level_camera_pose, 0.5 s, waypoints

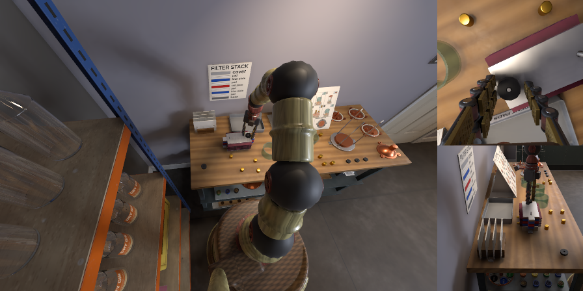R 190 804 624, 0 100 0, -96 0 28, 43. Base. Camera 925, 0 83 55, 100 0 0
R547701406500600500404500528043 B500500500

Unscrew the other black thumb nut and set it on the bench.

R548701406500600500430500571043
